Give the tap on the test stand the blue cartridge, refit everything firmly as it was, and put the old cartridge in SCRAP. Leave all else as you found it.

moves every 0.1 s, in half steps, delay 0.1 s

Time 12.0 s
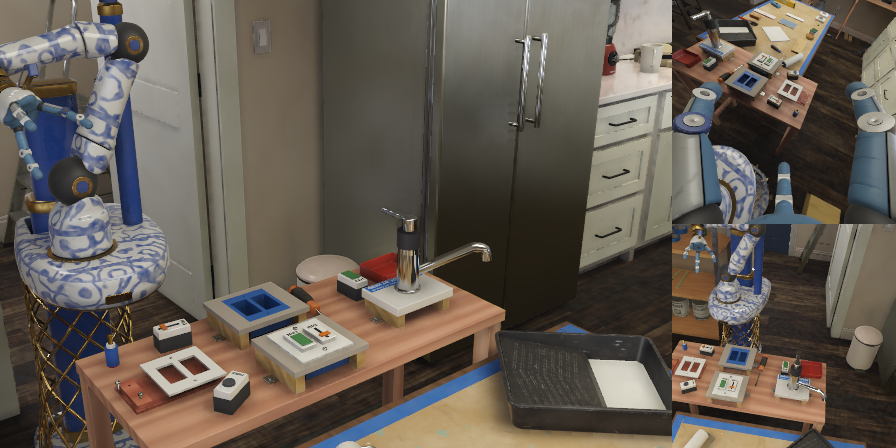C521 R362599625571550450433526431142t500418647i571541647m429541647e384563703

hold
B502503500
B506511500
B513523499
B520534499
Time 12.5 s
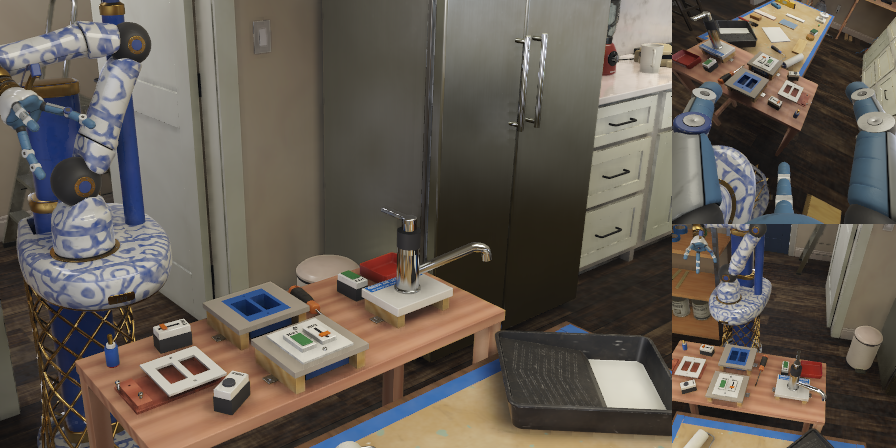C521 R366599625571550450433526431142t500418647i571541647m429541647e389563703

B525543499
B528549499
B531554499
B533556498
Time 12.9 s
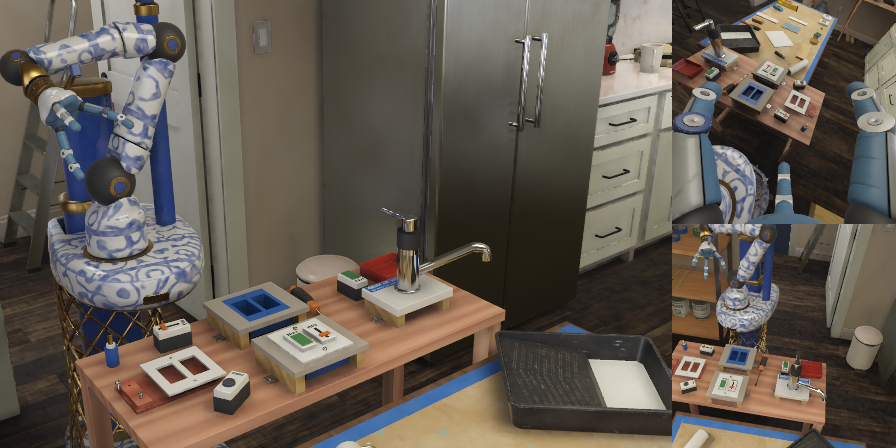C521 R390599625571550450432526431142t500418647i571541647m429541647e413563702

B533556498
B531553499
B527548499
B523540499
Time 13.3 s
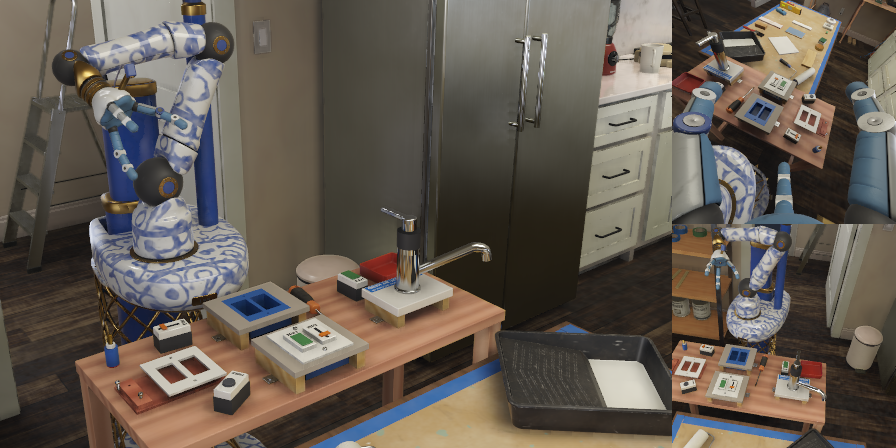C521 R416599623570550449432526431142t500418647i571541647m429541647e439563701

B518531499
B512520500
B505509500
hold
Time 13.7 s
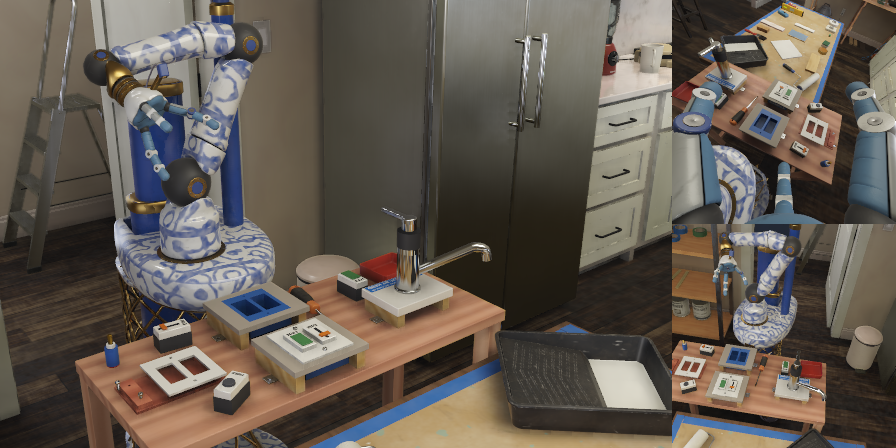C521 R427599623570550449432526431142t500418647i571541647m429541647e450563701

hold
R496502486t500505500i496498500m504498500
R492504469498498501500t500510500i491495500m509495500
R488506444497498502500t500511500i490494500m510494500
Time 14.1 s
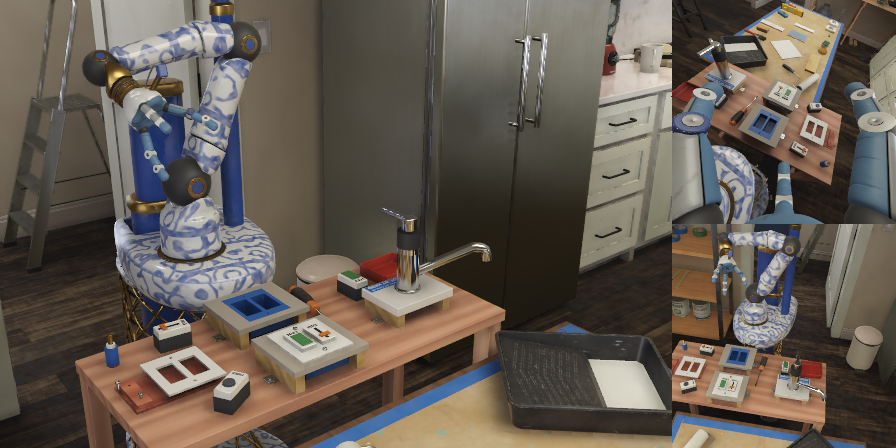C521 R426599620570550450432525431137t500424647i566538647m434538647e447561699

R492508424495498503500t500510500i491495500m509495500
R514512410493496504500t500507500i491495500m509495500
R540514407492496505500t500505500i491495500m509495500
R572514420492498505500t500505500i491495500m509495500e495496492
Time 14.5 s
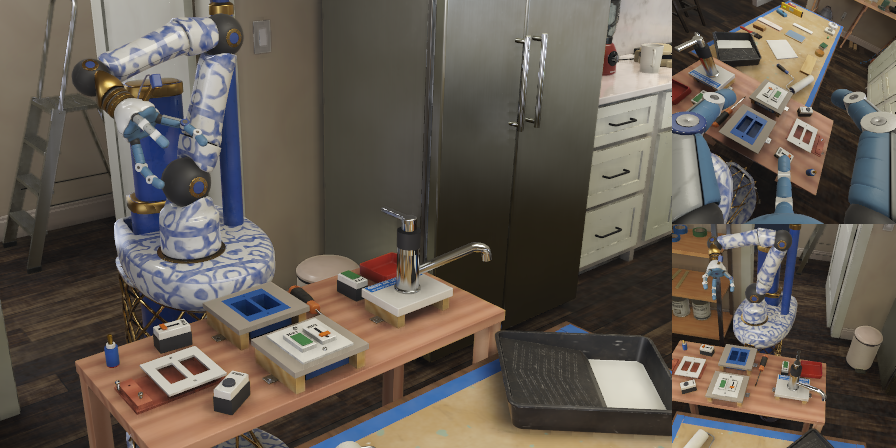C521 R428602602571550450434521427111t500435647i554531647m446531647e438557693

R599512436493498504500t500506500i491495500m509495500e513504506
R619510452493498504500t500507500i491494500m509494500e527512516
R625508465495500503500t500508500i491494500m509494500e547520517
R628510482495500503500t500508500i490494500m510494500e565528523
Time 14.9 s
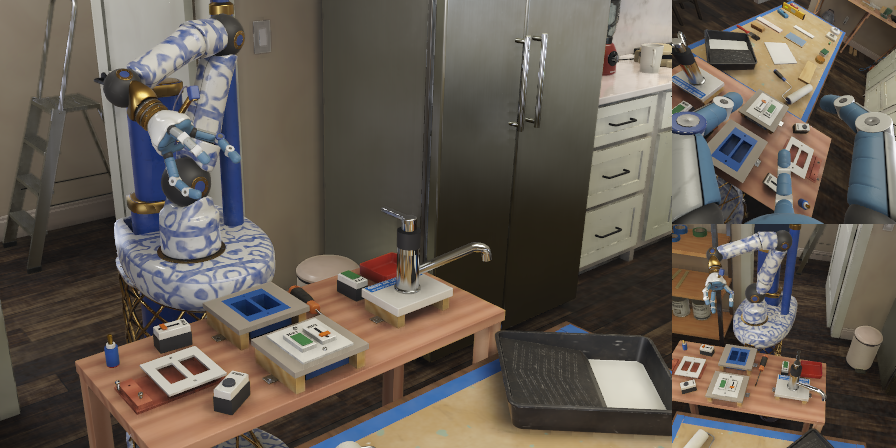C521 R452604591570551450435516425089t500443647i544525647m456525647e443558694

R630512495495498503500t500508500i490494500m510494500e563534531
R629510512495498503500t500508500i490495500m510495500e564544544
R624510530496498505500t500509500i495497500m505497500e560552556
R616512551498496508500t500512499i496498499m504498499e550558570
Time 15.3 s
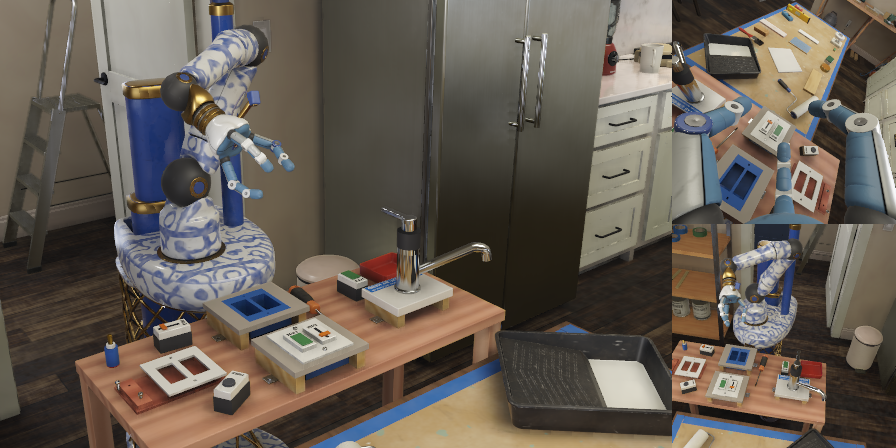C521 R479606593569552450436511424066t500453647i533519647m467519647e456567703

R605514570501496513500t500505499e545568578
R584514586506494520500t500508498i487492496m513492496e554584577
R569516596512492530500t500502500i499500500m501500500e558592560
R558522594519490540500t500504501i502501501m498501501e540572541
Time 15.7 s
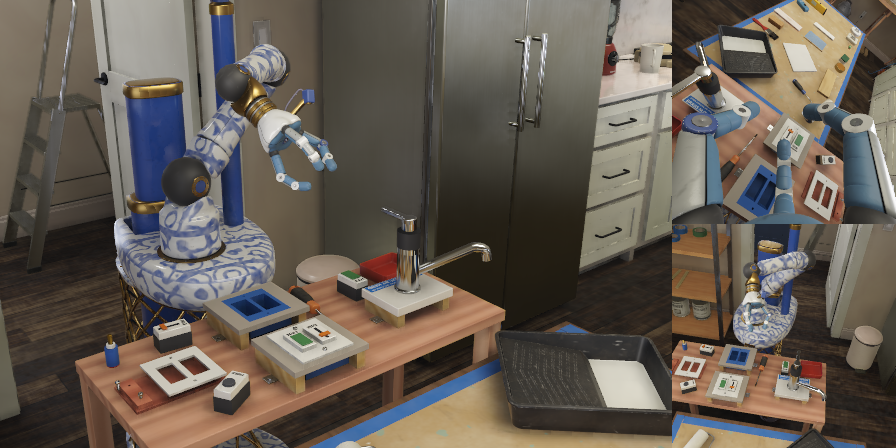C521 R498609610562563454438505422048t500463646i525515645m475515645e467584718

R558526582526488548500
R573530558529488553500
R594534532530486554500
R616540513531484552500
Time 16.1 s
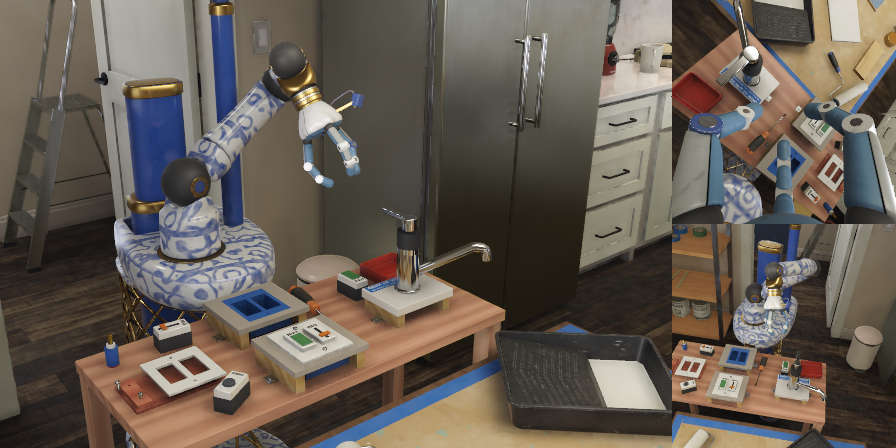C521 R513616624536589473444498417054t500464647i530517647m470517647e473588715

R623542502530484547500e568502385
R613540498529486541500e570520376
R595540496526488536500e554520377
R564532497521490525500e527508402
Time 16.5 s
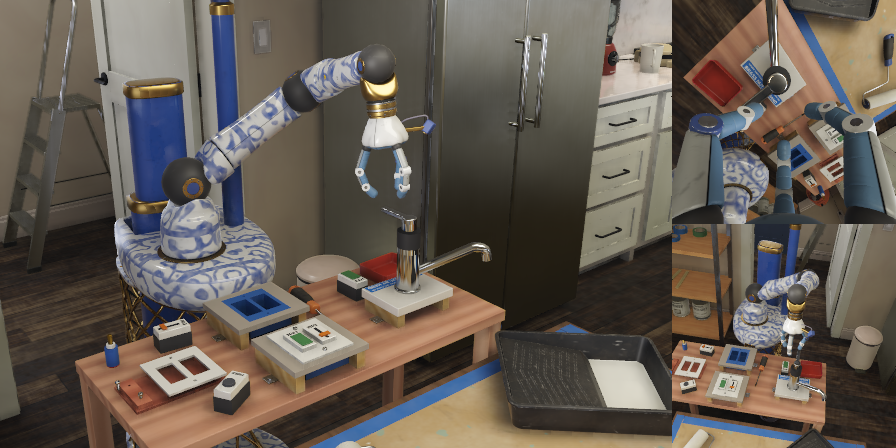C521 R536626625506600494453498412054t500465647i531517647m470517647e487591691

R538520497513494513500
R519508500
hold
R500498500502500499500
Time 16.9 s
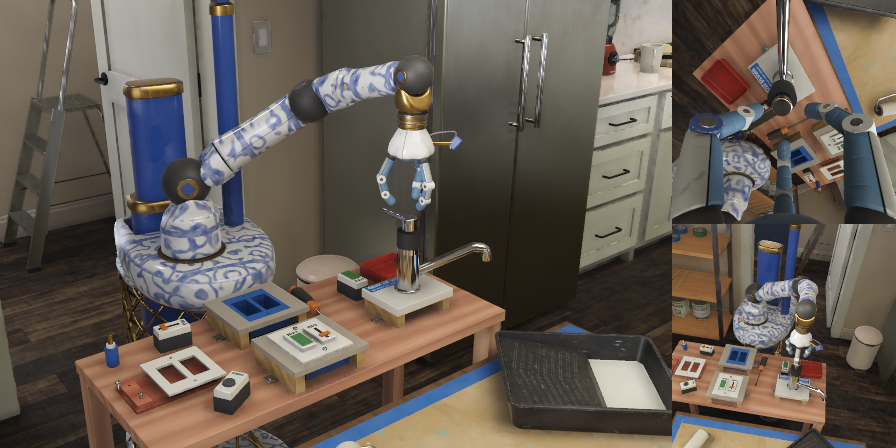C521 R541629625500600499455499411054t500465647i531517647m470517647e489592682

R499498498
hold
hold
hold
hold
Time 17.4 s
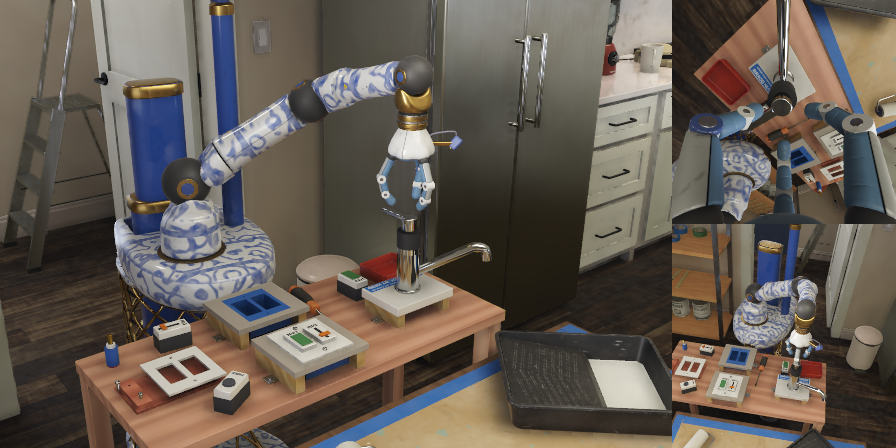C521 R541629625500600500455500411054t500465647i531517647m470517647e489592682

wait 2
R502498499
hold
R500500500
hold
R500500500500498500500t500503500i497499500m503499500
R500508500500496500500t500506500i495498500m504498500
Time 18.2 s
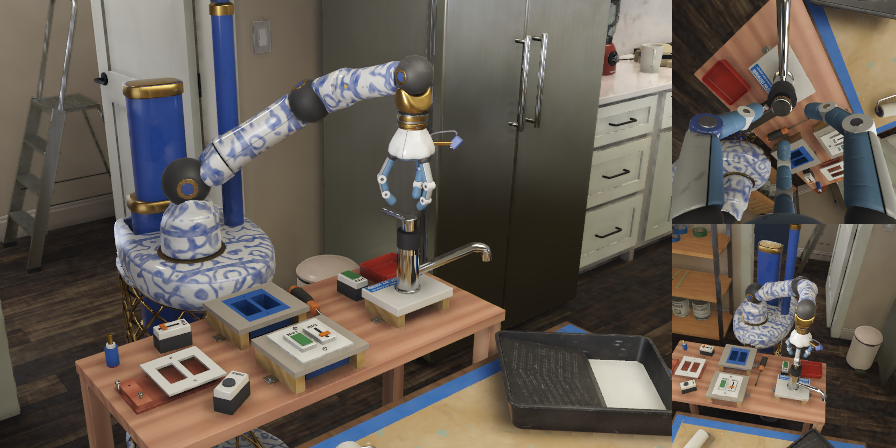C521 R541629625500600500455500411054t500465647i530517647m470517647e489592681

R499518503500494500500m504498500
R500532504500494500500t500506500i496497500m504497500
R499544503500494500500t500506500i496497500m504497500
R498548501500496500500t500506500i496497500m504497500
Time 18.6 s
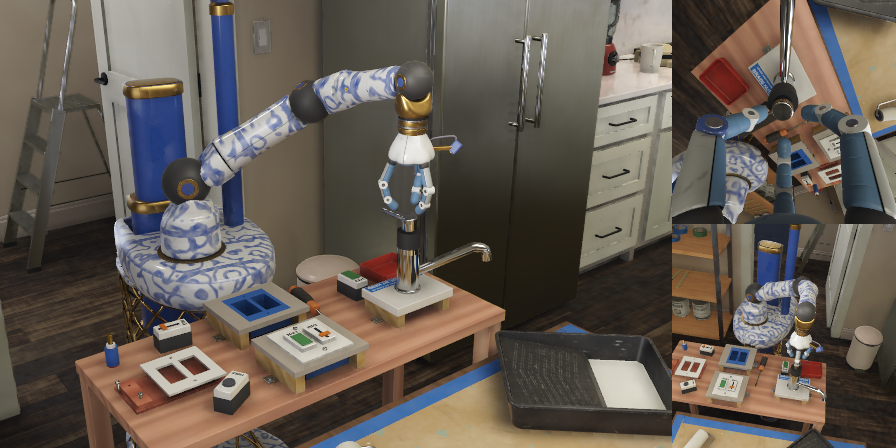C521 R541634625500600500459500409042t500472647i525515647m474515647e490594684

R498542501t500506500i496497500m505498500
R500528500t500506500i496498500m505498500
R500516500t500501500i495498500m505498500
Ri495498500m504497500
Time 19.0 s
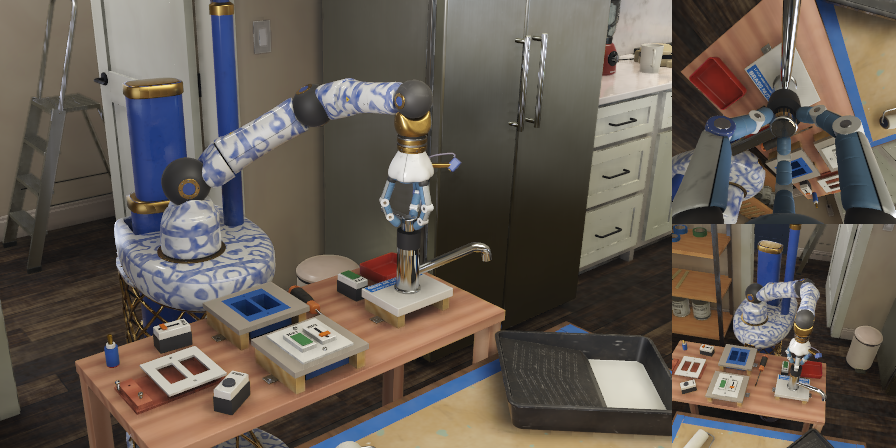C521 R541641626500600500460500408030t500478647i521512647m480512647e491596687

Ri495497500m504497500
Ri500500499m505497500
Rt500509497i491495496m508495496
R500502500t500521490i476486485m523487485
Rt500526486i470483479m528484479
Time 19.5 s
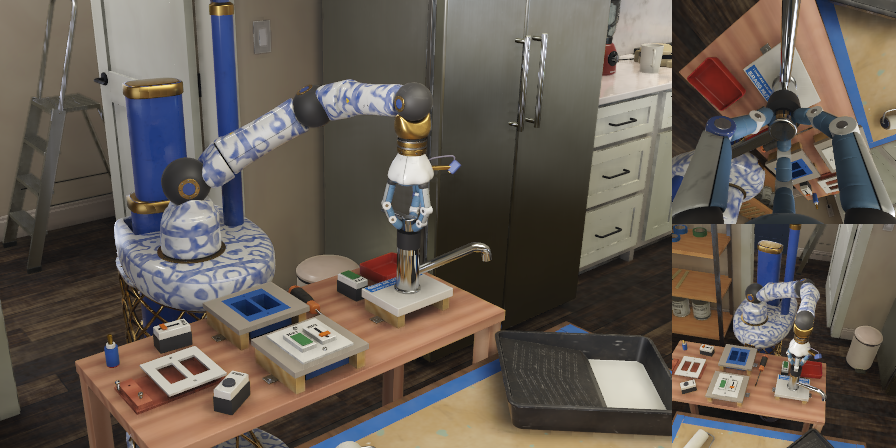C521 R541642625500600500460500408024t500479647i517510646m484510647e491596687

Ri472483480
Rt500524487i473483481
Rm527484481
Rt500526485i470481478m530482477
Rt500529483i467479474m533480473
Rt500532480i464477469m536479468
hold
R500496500i465477470
R500492500
R500486500
R499476498
R496468493499500498500
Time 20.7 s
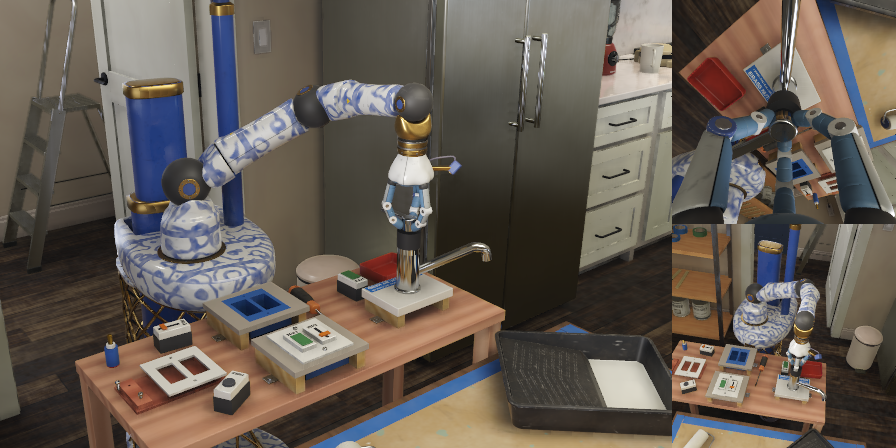C521 R541641626500600500460500408022t500480646i516510646m485510646e490595686

R491470487497504499500t500527485i471479477m528479477
R479478471496510498500t500525487i480478483m517479485
R468490454493516497500i481478484m512478488
R456516436491522497500t500532482i477478481m516477485
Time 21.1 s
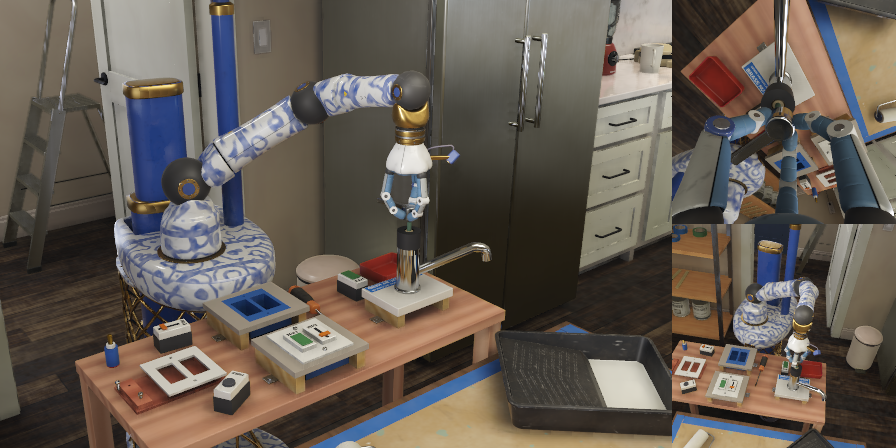C521 R538635621501600498456499410021t500476647i513510645m491512643e489593684

R450542425488528496500t500536479i473479477m521476480
R446566423485532495500t500538475i470477473m524474476
R448582426485534495500t500537477
R450594430485534495500i471477474m523474477e525552503
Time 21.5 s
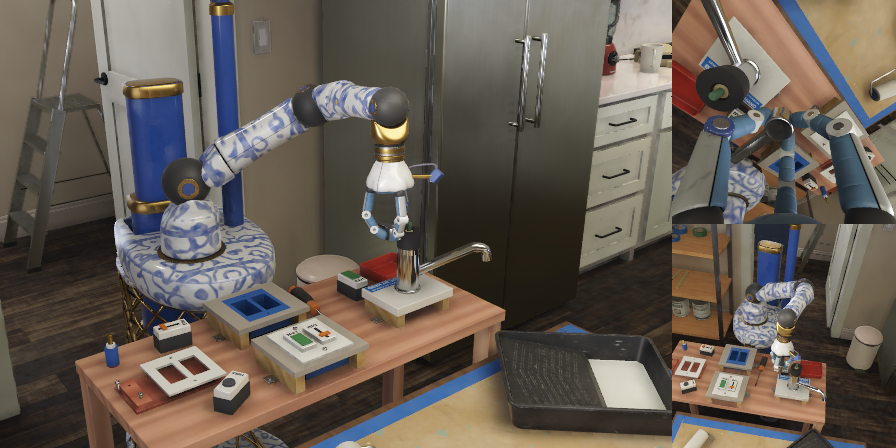C521 R527648603504599488435493424020t500476647i513509645m490511643e492598685

R455598434485532495500i472477474e528560499
R462598444486526497500i472477475m522473478e518542495
R468598458489520498500e509520492
R479592475493514500500e503506491
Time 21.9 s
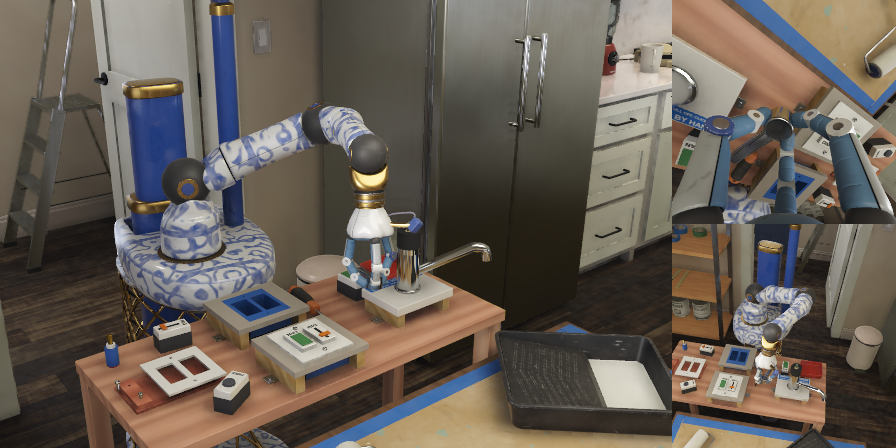C521 R519666592503598479423489437020t500475647i513509645m490510644e496606683

R490584488496508500500e505510492
R495570496i474477476m521473478
R497556499e504510495
R501536502t500538476m520472478e500496493
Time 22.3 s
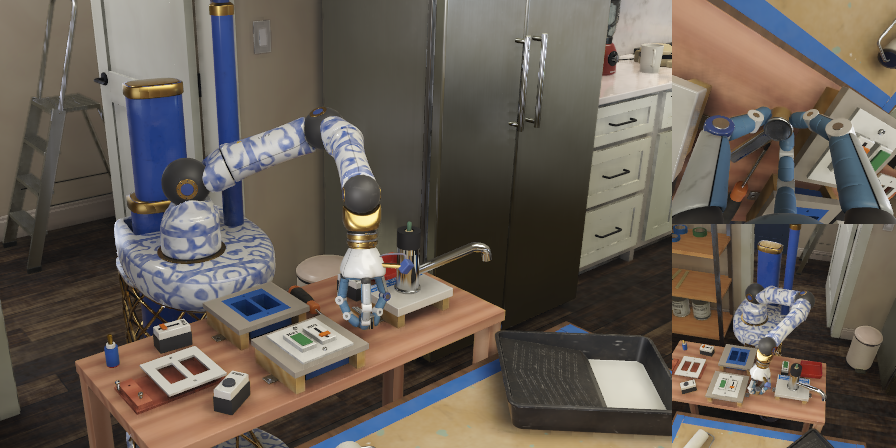C521 R517683589502597477420488442020t500475647i513509644m490510644e497609681

R501524502e498492494
R499514503i475477477m519472479
R498508501
hold
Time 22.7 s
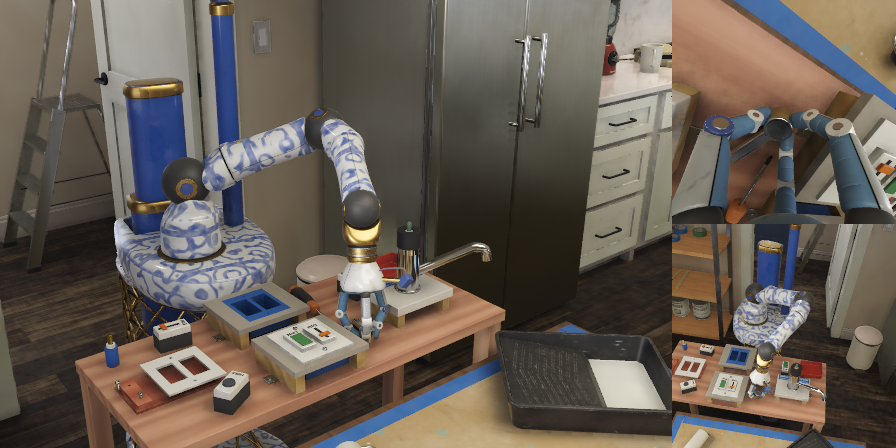C521 R517688589503597477420488442020t500475647i513509644m489509644e497608681

Ri476477478m518472480
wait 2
R500502500t500521490i486489491m510484492
R500500500t500501500i499500500m501500500
Rt500499500i501500500m499500500
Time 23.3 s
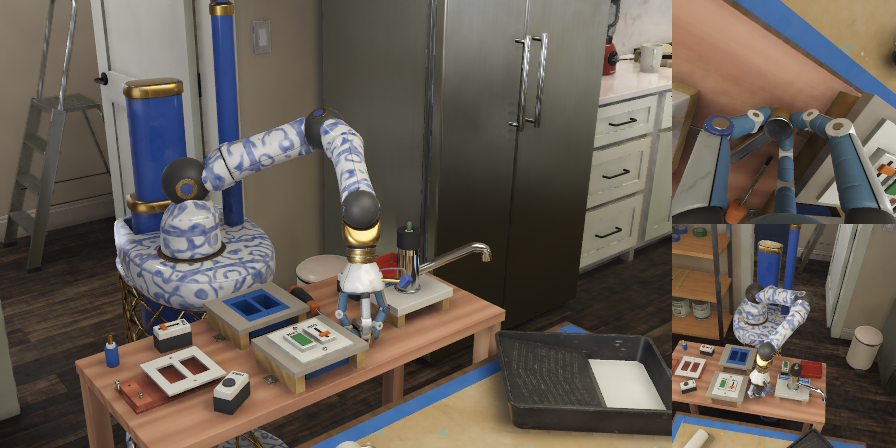C521 R517688589503597477420488442021t500475647i513509645m489510644e497608680

R501498502t500498500i501500500m499500500
R501494502t500498500i501500499m499499499
R499488503t500498499i502500499m498500499
R499468506t500493499i510504500m488504501
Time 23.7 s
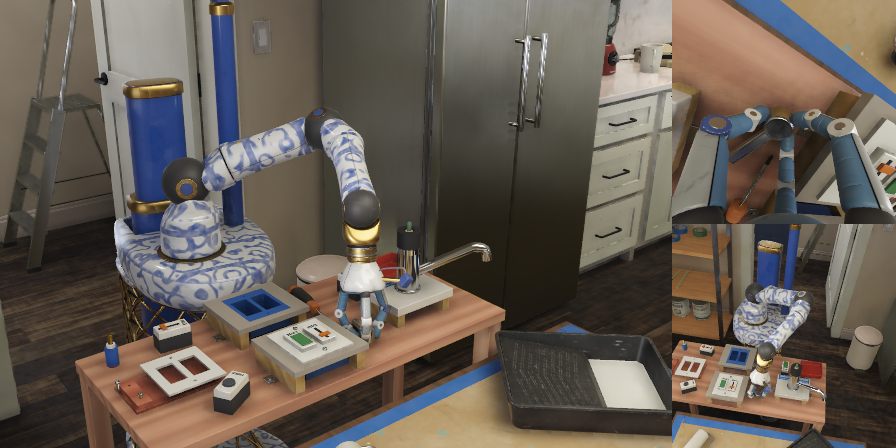C521 R518687589503597477420488442026t500471648i514510645m487511644e497607681

R500446507t500487499i516508502m479508502
R501418509t500484499i519510502m477510502
R504398514503502501500t500487500i517509501m482509501
R516386525506508498500t500494500i512506500
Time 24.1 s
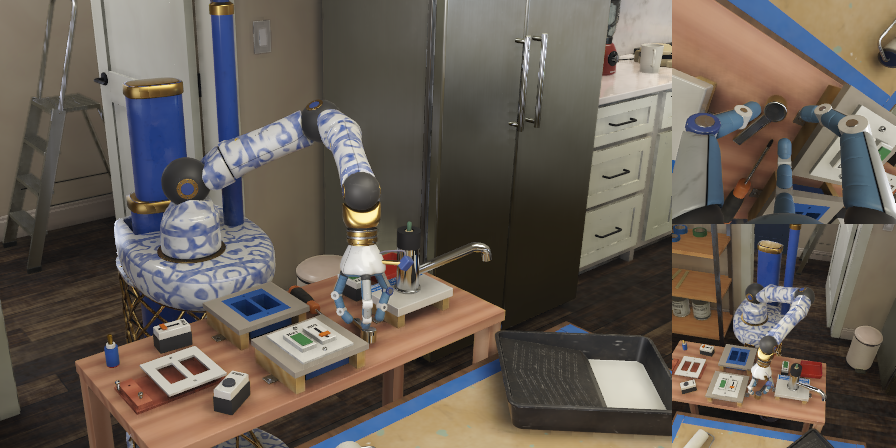C521 R517674591503597477420488442063t500457646i531519647m467519646e493600684

R528386537509514499500t500499500
R542392554512522500500
R552402569516526499500
R556412580519528500500
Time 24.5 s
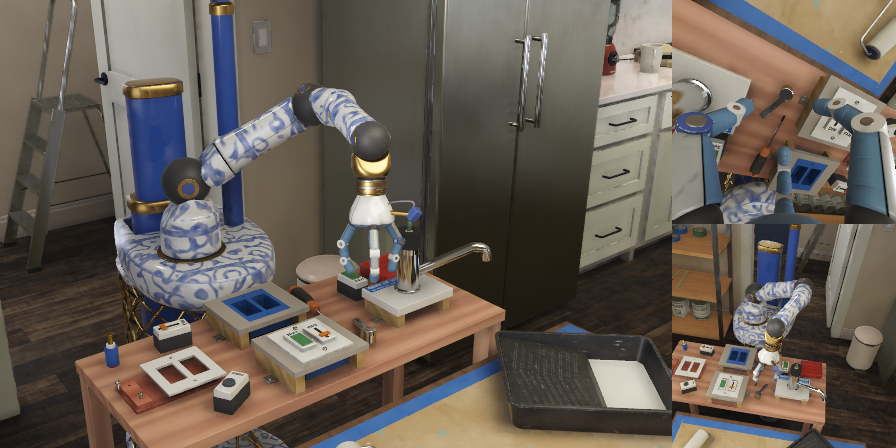C521 R526648603501599484412494453077t500453646i540523646m460523646e489593685

R559422584519528500500
R560444583519528500500
R557464577516524499500
R543484560513518499500
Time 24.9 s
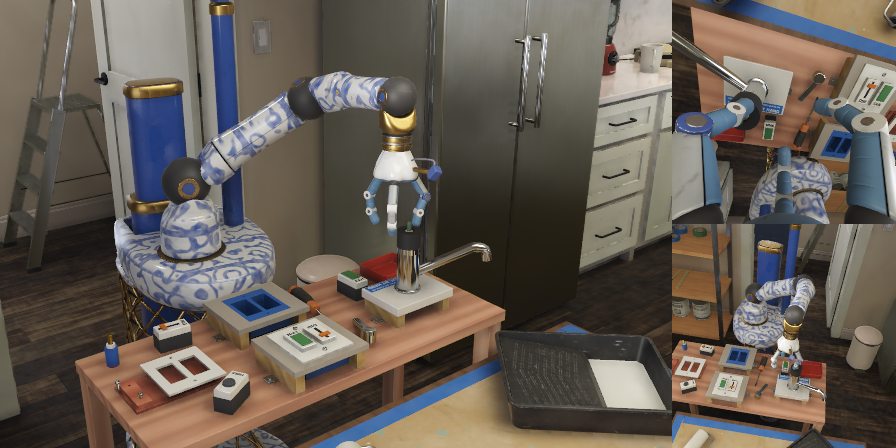C521 R536636618499600495405498469077t500453646i540523646m460523646e488591685

R529494541509512499500
R515500519
hold
hold
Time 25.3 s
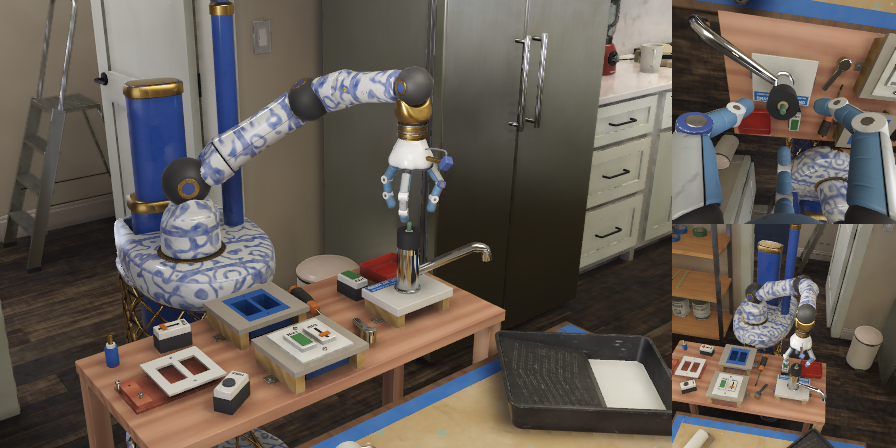C521 R541634626500600499403500476077t500453646i540523646m460523646e489591685

R500500500
hold
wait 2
R500508500t500505500i496498500m504497500
R500520500
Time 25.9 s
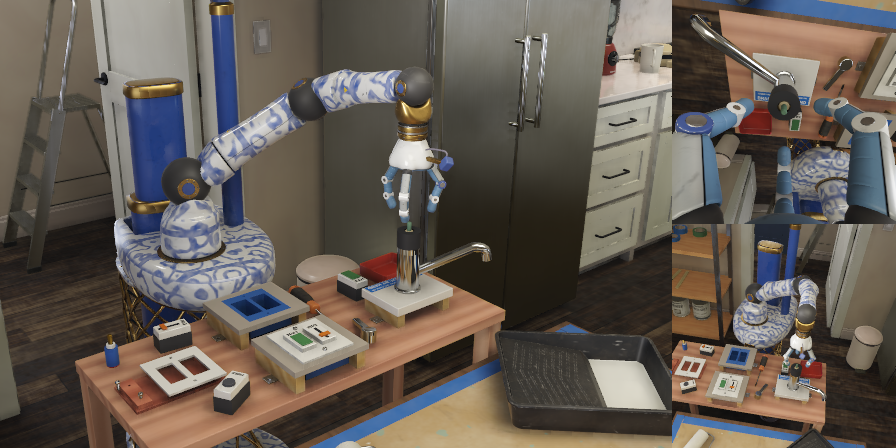C521 R541634626500600500403500476077t500454646i540523646m460523646e489592685

R500536500t500505500i496498500m504498500
R500548500t500505500i496498500m504498500
R500550500t500505500i496498500m504498500
R498544501t500505500i496498500m504498500
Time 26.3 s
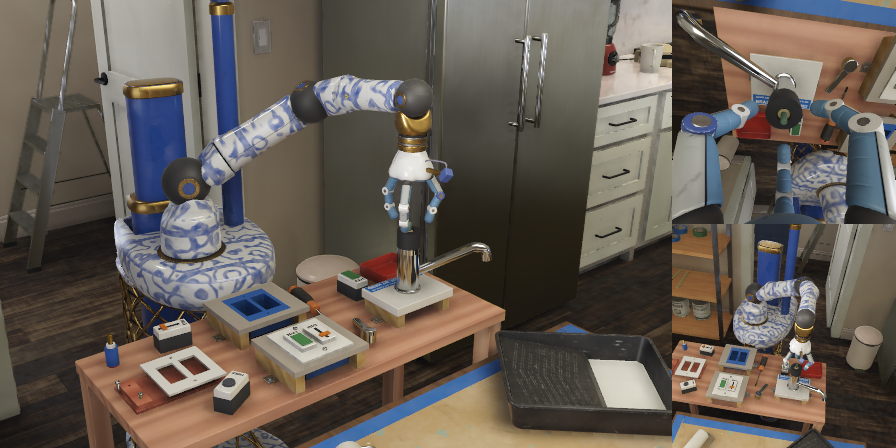C521 R542644626500600500403500476063t500461647i535520647m465520646e490595687

R498530501t500505500i496497500m504498500
R500516500t500505500i496497500m504498500
R500508500t500505500i496497500m504498500
Rt500505500i496498500m504498500
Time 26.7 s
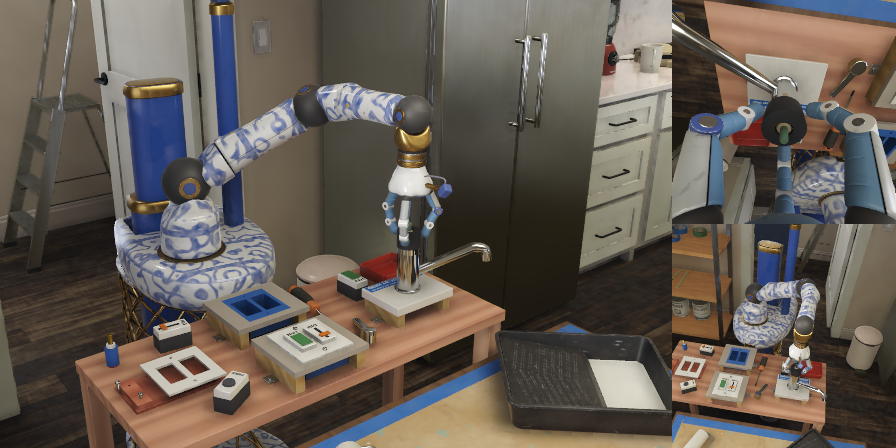C521 R541649626500600500403500476052t500467647i530517646m470518646e491596689

Rt500501500i496498500m504498500
Rt500499500i496498500m504497500
Ri500501500m504497500
Ri501500500m504497500
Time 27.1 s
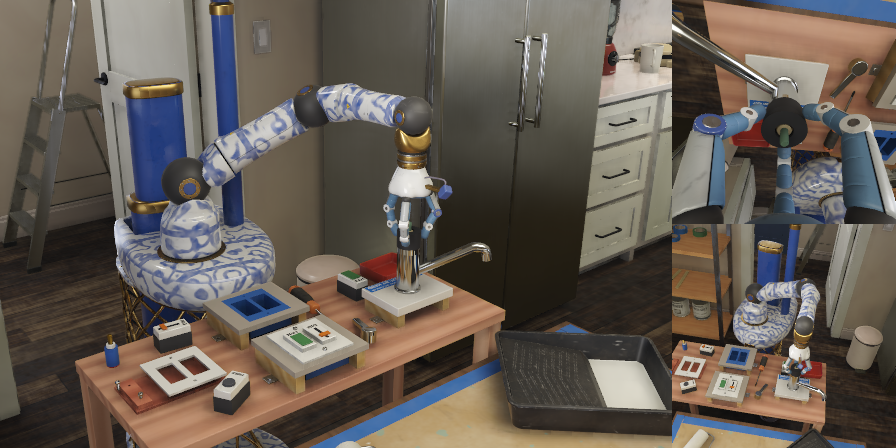C521 R541649626500600500403500476048t500467647i528516647m474515647e491596689

Rt500514496i484491494m514492494
Rt500526489i469482483m529483483
Rt500534482i459477471m539478471
Ri460477472m538478472
hold
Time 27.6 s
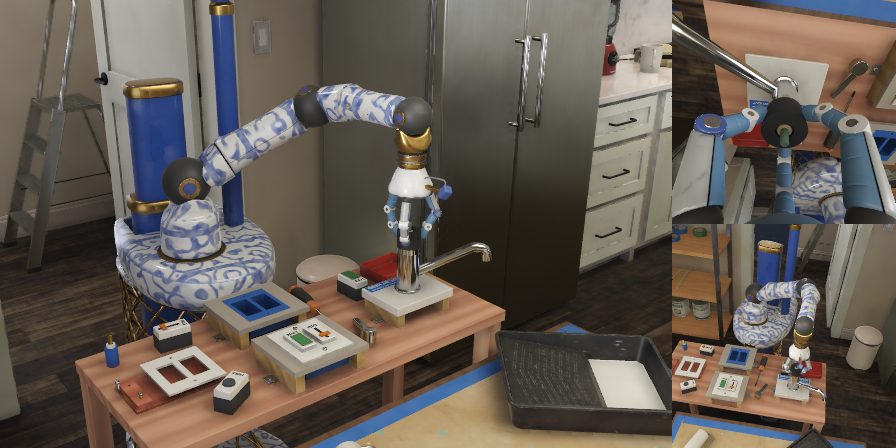C521 R542649626500600500403500476042t500471646i526516646m476514646e491596689

Rt500532484m537477473
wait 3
R499494498
R499492498
R499482498
R499470498
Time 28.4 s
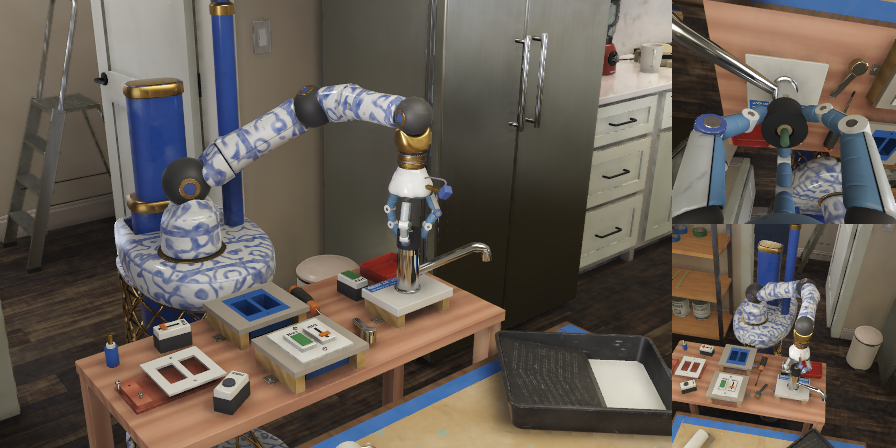C521 R542649626500600500403500476042t500471646i526516646m476514646e490596688

R498456501
R501448502
R509444513502494499500
R518450529502484499500
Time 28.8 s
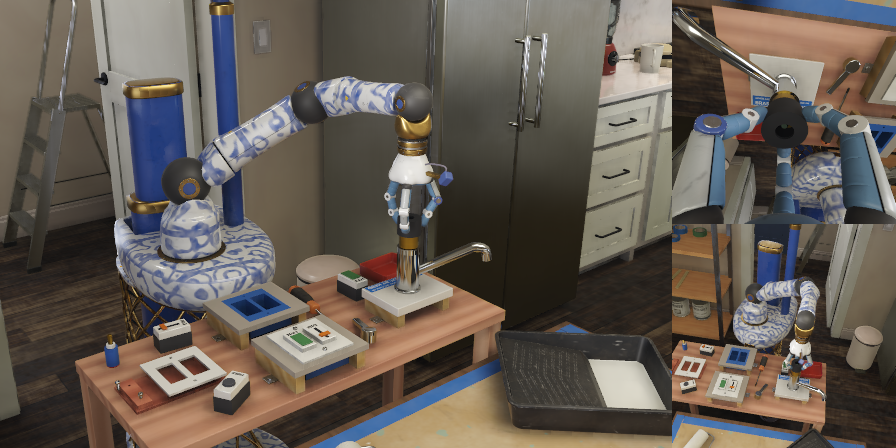C521 R542639626500600500403500476042t500471646i525516646m475514646e489592686

R532472550500472500500
R545500566500462500500i462476472m538479473
R549536573500452500500
R545568571502448499500
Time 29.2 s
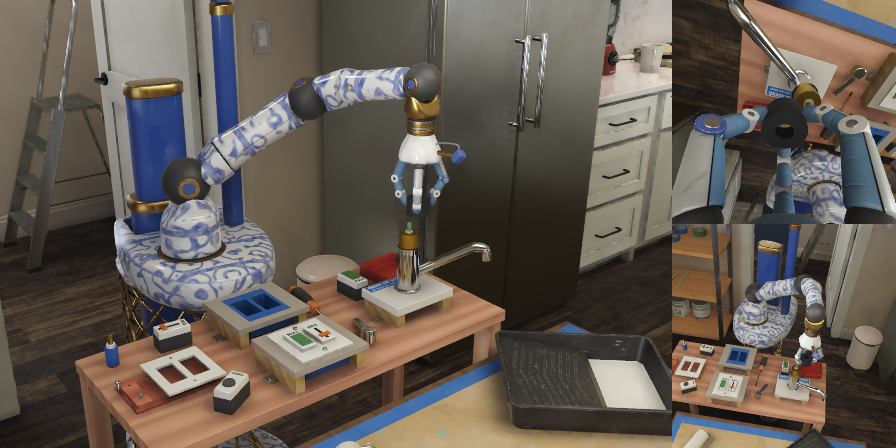C521 R549635638500600500411500454042t500471646i526516646m476514646e489593689

R539594561502446499500
R531610549502446499500
R524616537500454500500
R517614530499466498500e515548531
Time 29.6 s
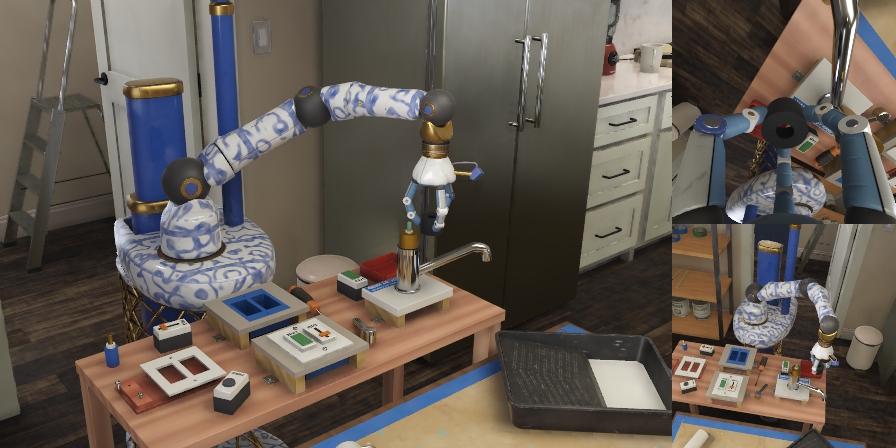C521 R558659651499600500438500421042t500471646i526516646m476514646e491601696

R510604520501478497500e512546526
R506592510501488497500
R501576502
R497560499
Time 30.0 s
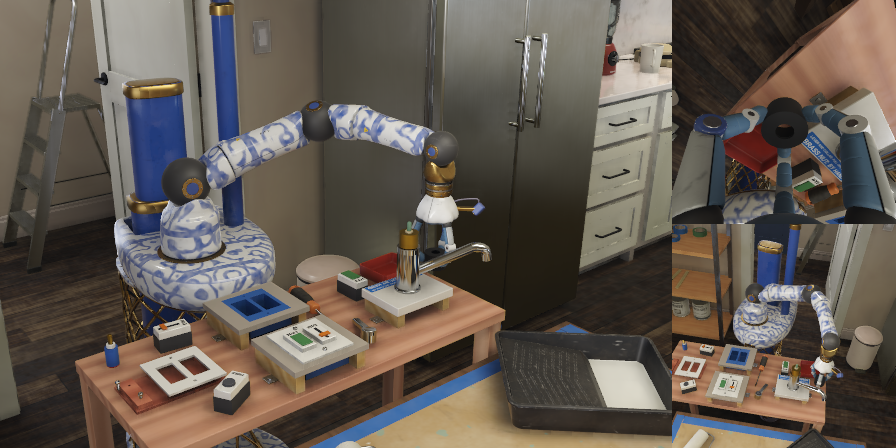C521 R560678653500600500447500415042t500471646i526516646m476514646e494610700

R500540500500500500500
R500526500
R500516500
R497508499
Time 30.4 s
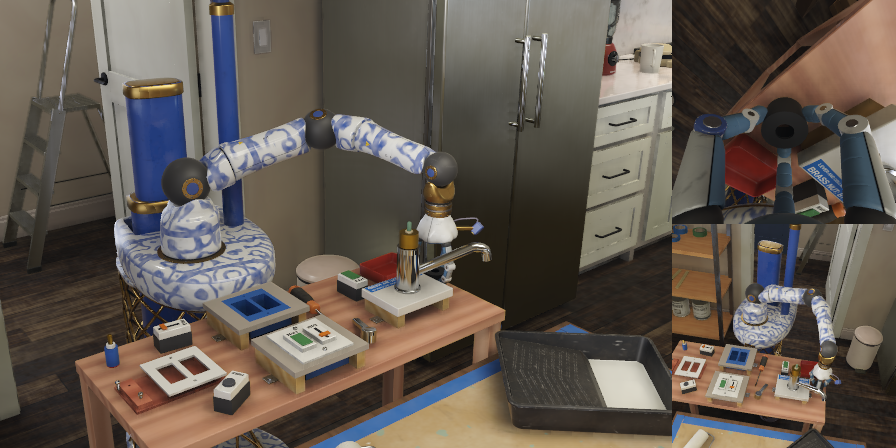C521 R560686653500600500447500415042t500471646i526516646m476514646e494613701

hold
R500504500
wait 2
R500502500t500524489i470480482m531484482
Rt500509497i489493496m511494496
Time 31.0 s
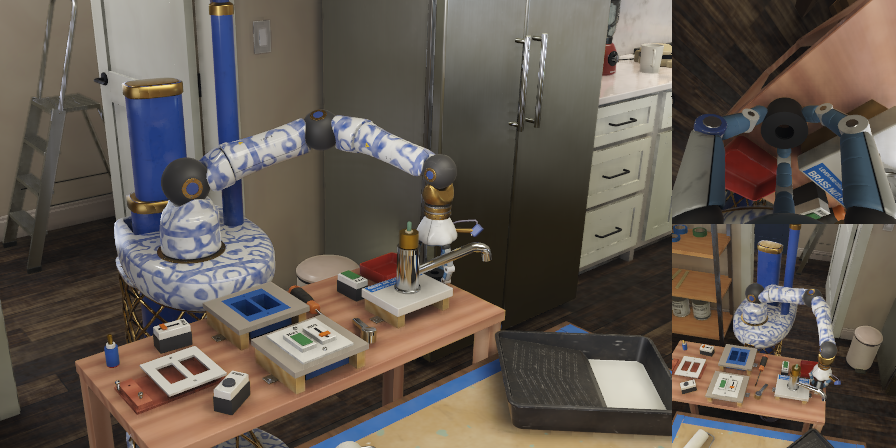C521 R560686653500600500447500415042t500471646i526516646m476514646e494613701

R500500500t500499500i500500501m500500501
R500498500t500499500i500501500m499500500
R500496500t500499500i501501500m499501500
R499490498t500499500i501501500m499501500
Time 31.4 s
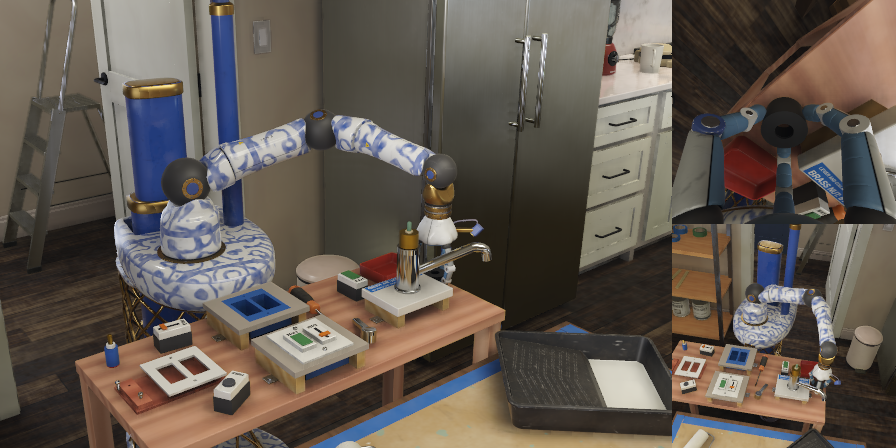C521 R560686653500600500447500415047t500468646i527517646m474515646e494613701

R499472498500504500500t500495500i504502500m495503500
R500450500500508500500t500490500i509504500m490506500
R500424500500520500500t500492500i507503500m492505500
R498406497500532500500m495503500
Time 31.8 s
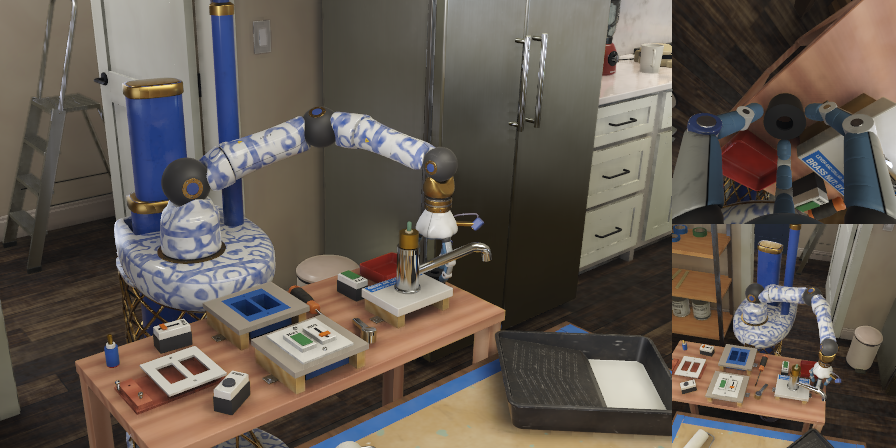C521 R560678653500600500444500417061t500461646i533520647m467519646e493609700

R495398492500546500500
R490400485501556502500
R486408478501564502500
R482416471498568501500
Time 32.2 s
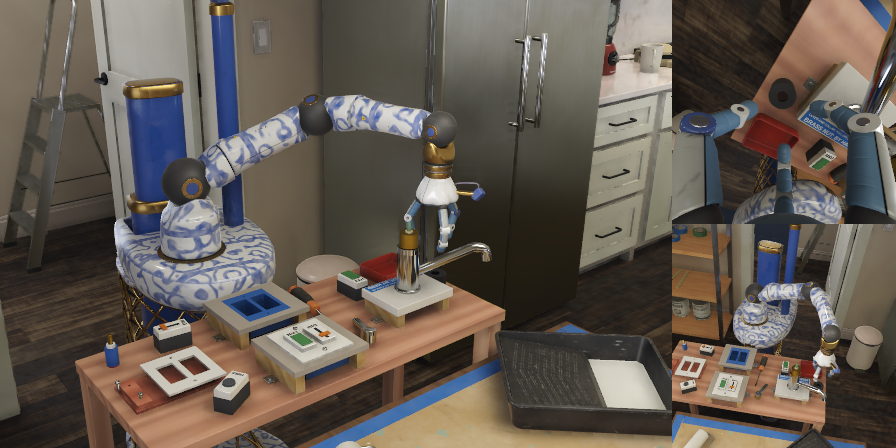C521 R558655650501600500415501448067t500458646i536521646m464521646e491601697

R481422470498568501500
R478426466501570502500
R475436461501570502500
R472448456501570502500
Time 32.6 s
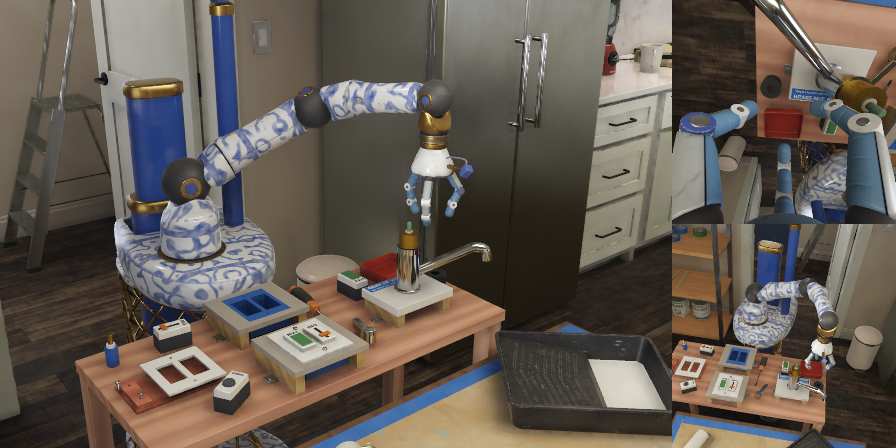C521 R553639643500600500400500496067t500458646i536521646m464521646e490596691

R468464450500568500500
R463478443498568501500
R462490444499560503500
R465498449501552502500
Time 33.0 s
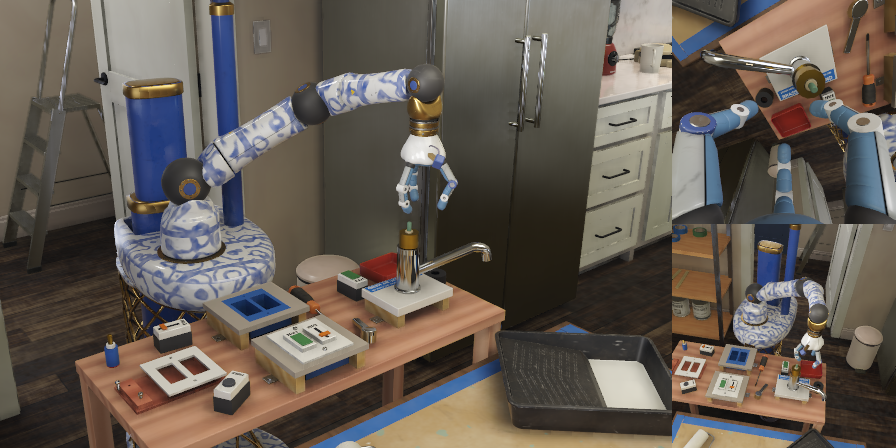C521 R546634633500600500408500539067t500458646i536521646m464521646e490595687

R475500461500538500500
R485500476498524501500
R492500488498510501500
hold
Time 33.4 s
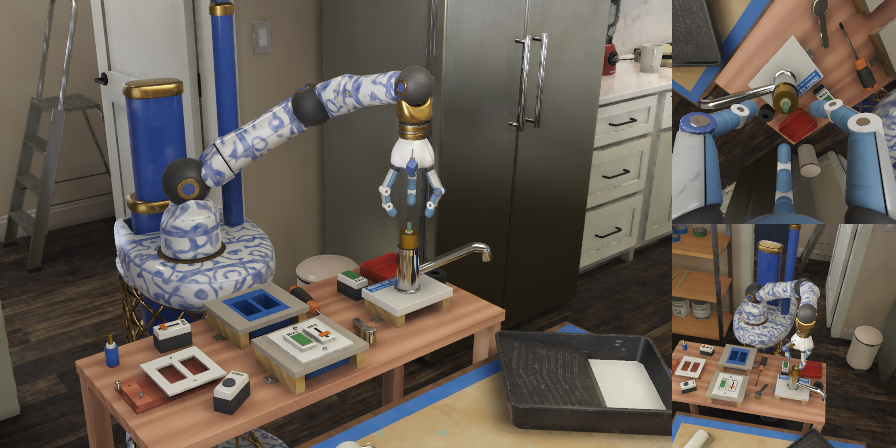C521 R542634626500600500420500560067t500458646i536521646m464521646e490595685

hold
hold
hold
R500510500t500504500i496497500m504497500
R500522500
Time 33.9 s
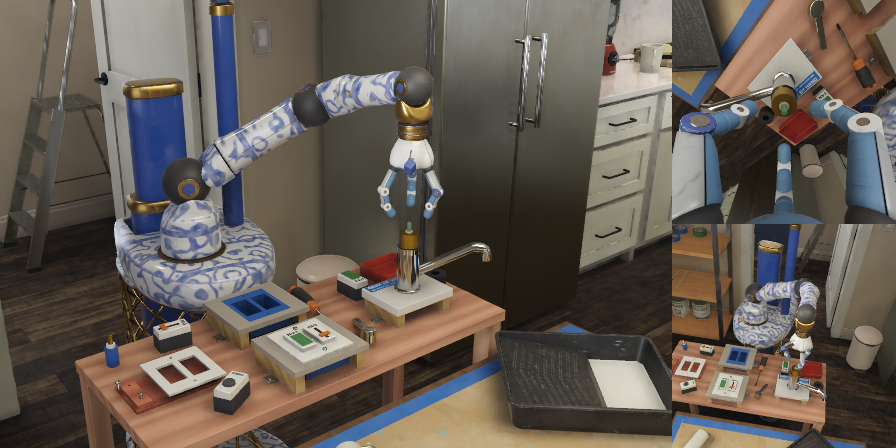C521 R542634626500600500420500560067t500459646i536521646m464521646e491595685

R500538500t500504500i496498500
R500550500t500504500i496498500m504498500
R498554501t500504500i496498500m504498500
R498548501t500504500i496498500m504498500
